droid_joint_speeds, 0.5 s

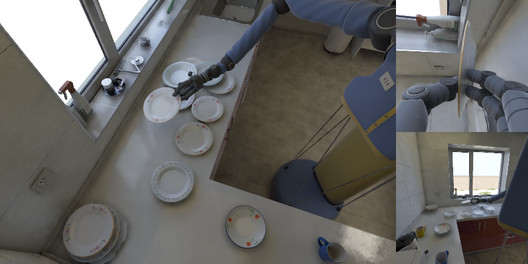R joints 51 67 -88 92 26 -1 -106, 922 -463 198, 92 36 -14, -13 -5 -99, 0, tips 0 -7 175, 15 16 176, -15 16 176. Torso joints 857. Base. Camera 948 425 1253, -8 -51 -86, -98 19 -2

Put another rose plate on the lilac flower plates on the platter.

[0.00, 0.00, 0.00, 0.01, 0.00, -0.01, 0.00, 1.00, 0.000, 0.000, 0.000, 0.000, 0.000, 0.000, 0.000, 0.000, 0.000, 0.000, 0.164, -0.114, 0.344]
